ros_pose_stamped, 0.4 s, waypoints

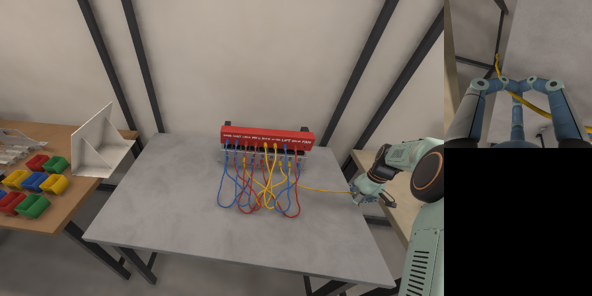R 550 -267 906, 0 0 -100, 22 98 0, 0, tips 0 -6 132, 4 3 132, -6 2 132. Base. Camera 54 222 1565, 75 11 -66, 14 -99 0
pose: {position: {x: 0.5504, y: -0.2674, z: 0.9061}, orientation: {x: 0.111, y: 0.994, z: -0.001, w: 0.001}}
gripper: {position: 0.0000}
thumb: {thumb_x: 0.0000, thumb_y: -0.0057, thumb_z: 0.1317}
index: {index_x: 0.0043, index_y: 0.0031, index_z: 0.1322}
middle: {middle_x: -0.0065, middle_y: 0.0023, middle_z: 0.1318}
base: {forward: 0.0000, left: 0.0000, turn_left: 0.000}

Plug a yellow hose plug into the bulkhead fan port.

pose: {position: {x: 0.5503, y: -0.2735, z: 0.9231}, orientation: {x: 0.111, y: 0.994, z: -0.001, w: 0.001}}
gripper: {position: 0.0200}
thumb: {thumb_x: 0.0000, thumb_y: 0.0125, thumb_z: 0.1157}
index: {index_x: -0.0199, index_y: -0.0114, index_z: 0.1054}
middle: {middle_x: 0.0168, middle_y: -0.0102, middle_z: 0.1069}
